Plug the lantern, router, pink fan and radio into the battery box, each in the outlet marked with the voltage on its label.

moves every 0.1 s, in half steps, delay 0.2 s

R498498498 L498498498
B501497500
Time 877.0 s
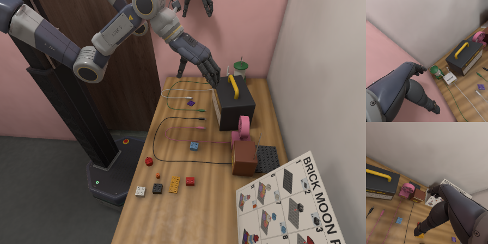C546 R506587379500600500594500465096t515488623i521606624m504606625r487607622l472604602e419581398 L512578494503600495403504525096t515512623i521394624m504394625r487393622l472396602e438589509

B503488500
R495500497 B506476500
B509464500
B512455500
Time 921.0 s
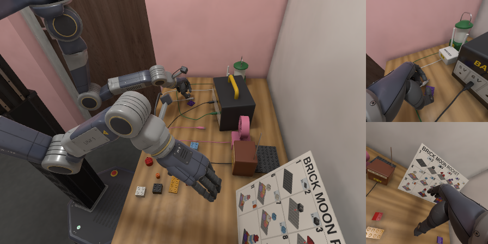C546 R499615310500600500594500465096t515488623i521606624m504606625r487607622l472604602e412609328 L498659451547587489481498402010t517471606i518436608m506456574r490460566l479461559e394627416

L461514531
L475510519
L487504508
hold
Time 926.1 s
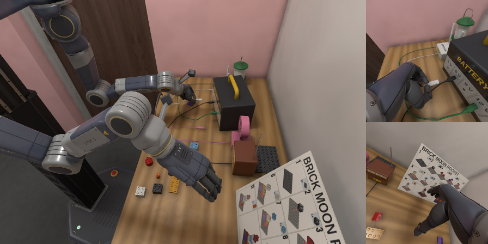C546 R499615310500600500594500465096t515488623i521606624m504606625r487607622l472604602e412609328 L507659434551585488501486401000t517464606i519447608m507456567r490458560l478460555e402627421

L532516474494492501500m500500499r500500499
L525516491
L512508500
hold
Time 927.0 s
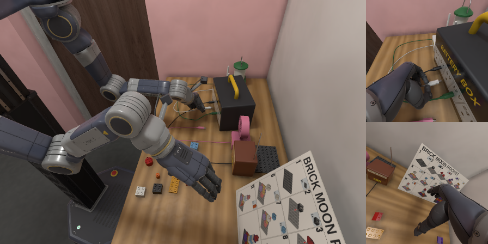C546 R499615310500600500594500465096t515488623i521606624m504606625r487607622l472604602e412609328 L515663425551585488510481402000t518464606i519447608m507456566r490458558l478460553e417625426

L518498501
L510498500
L508498499500500502500
L506498499
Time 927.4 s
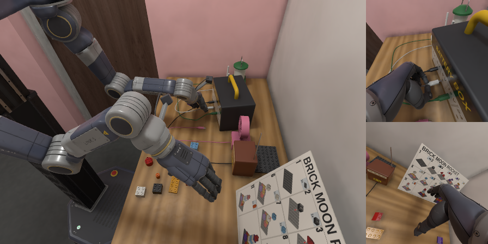C546 R499615310500600500594500465096t515488623i521606624m504606625r487607622l472604602e412609328 L519663425548587489513481403000t518464606i519447608m507456566r490458558l478460553e423623426

L504496499
hold
hold
hold
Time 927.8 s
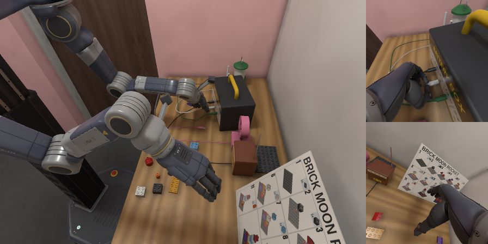C546 R499615310500600500594500465096t515488623i521606624m504606625r487607622l472604602e412609328 L520663425547588489513481403000t517464606i519447608m507456566r490458558l478460553e425622427

L502498500t501493497i501506497
L504498499t502489494i502510494l501499500
L504496499t502487493i502512492m500499499r500499499l501499499
L506494499m500499498r500499498
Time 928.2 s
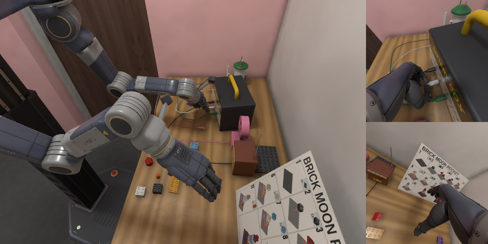C546 R499615310500600500594500465096t515488623i521606624m504606625r487607622l472604602e412609328 L520663425547588489513481403000t517464606i519447608m507456566r490458558l478460553e425622426

Ll500499499
L506496499500500498500m500500498
Ll500500499
hold
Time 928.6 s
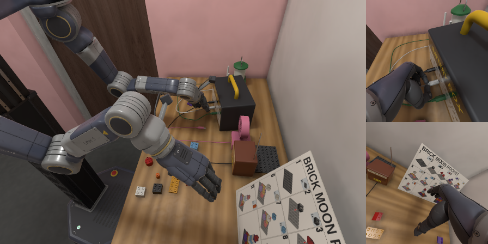C546 R499615310500600500594500465096t515488623i521606624m504606625r487607622l472604602e412609328 L521663425547588489513481403000t517463606i519447608m507455564r490457557l479458552e426622426

hold
L510494498
L514494499
L514494499
L512494498
